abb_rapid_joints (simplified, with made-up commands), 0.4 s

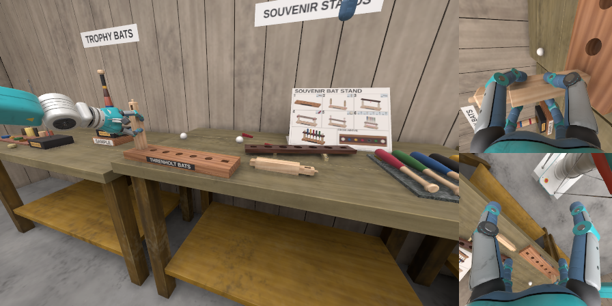R joints 143 44 -106 104 -39 73 160, 350 -55 322, 0 2 -100, 1 100 2, 126, tips 0 -73 123, 72 0 123, 0 72 123, -72 0 123. L joints 45 72 -53 75 -143 4 -87, 674 495 124, 95 -14 -29, -31 -68 -67, 41, tips 0 26 123, 27 0 122, 0 -29 123, -29 0 122. Torso joints 399. Base. Head 13 20. Camera 167 21 232, 91 22 -34, 23 -97 0
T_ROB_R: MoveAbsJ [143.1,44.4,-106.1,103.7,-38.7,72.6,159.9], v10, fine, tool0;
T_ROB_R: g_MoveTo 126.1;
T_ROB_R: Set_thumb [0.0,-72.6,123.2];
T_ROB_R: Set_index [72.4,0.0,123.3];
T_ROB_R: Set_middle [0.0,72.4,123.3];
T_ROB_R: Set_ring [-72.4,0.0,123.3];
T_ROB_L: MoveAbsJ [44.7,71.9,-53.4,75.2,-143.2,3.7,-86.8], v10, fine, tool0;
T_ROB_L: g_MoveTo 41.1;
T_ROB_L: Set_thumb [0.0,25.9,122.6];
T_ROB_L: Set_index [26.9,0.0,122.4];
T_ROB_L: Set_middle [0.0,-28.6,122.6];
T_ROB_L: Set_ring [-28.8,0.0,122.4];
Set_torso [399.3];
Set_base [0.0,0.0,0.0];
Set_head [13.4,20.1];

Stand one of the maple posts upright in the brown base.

T_ROB_R: Set_thumb [0.0,-72.5,123.2];
T_ROB_R: Set_index [72.3,0.0,123.3];
T_ROB_R: Set_middle [0.0,72.3,123.3];
T_ROB_R: Set_ring [-72.3,0.0,123.3];
T_ROB_L: MoveAbsJ [44.5,72.2,-53.0,75.9,-143.2,4.3,-86.8], v10, fine, tool0;
T_ROB_L: g_MoveTo 52.8;
T_ROB_L: Set_thumb [0.0,35.1,122.4];
T_ROB_L: Set_index [35.2,0.0,122.5];
T_ROB_L: Set_middle [0.0,-36.7,122.6];
T_ROB_L: Set_ring [-36.7,0.0,122.5];
Set_base [-0.2,0.0,0.0];
